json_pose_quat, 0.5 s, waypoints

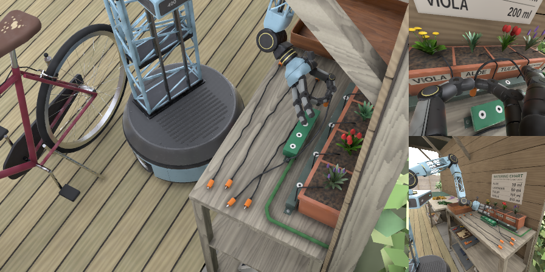R 736 140 122, 94 4 -35, 7 -100 7, 0, tips 0 -16 159, 30 102 172, 0 4 161, -30 103 172. Camera 1364 -739 1506, -47 29 -83, 62 78 -8
{"arm": {"position": [0.736, 0.140, 0.122], "rotation": [0.007, 0.820, 0.047, 0.571], "gripper": 0.000, "thumb": [0.000, -0.016, 0.159], "index": [0.030, 0.102, 0.172], "middle": [0.000, 0.004, 0.161], "ring": [-0.030, 0.103, 0.172]}}

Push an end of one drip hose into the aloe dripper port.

{"arm": {"position": [0.780, 0.135, 0.092], "rotation": [0.009, 0.790, 0.088, 0.606], "thumb": [0.000, 0.002, 0.147], "index": [0.030, 0.097, 0.175], "middle": [0.000, -0.022, 0.140], "ring": [-0.030, 0.099, 0.174]}}
